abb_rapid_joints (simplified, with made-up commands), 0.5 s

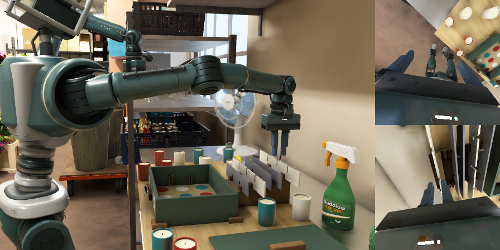R joints 104 37 -122 42 -65 82 -63, 601 -421 160, 0 0 -100, -89 46 0, 19. L joints 159 20 -144 105 -29 71 -139, 395 138 332, 0 0 -100, 0 -100 0, 110. Torso joints 474. Base. Camera -236 -1016 407, 61 78 -16, 79 -62 1
T_ROB_R: MoveAbsJ [103.7,37.4,-122.4,42.3,-64.5,82.3,-62.9], v10, fine, tool0;
T_ROB_R: g_MoveTo 18.8;
T_ROB_L: MoveAbsJ [159.1,19.6,-143.7,104.7,-29.4,71.1,-138.6], v10, fine, tool0;
T_ROB_L: g_MoveTo 110.0;
Set_torso [474.1];
Set_base [0.0,0.0,0.0];

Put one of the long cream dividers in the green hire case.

T_ROB_R: MoveAbsJ [103.2,39.0,-122.7,45.2,-65.1,80.5,-61.8], v30, fine, tool0;
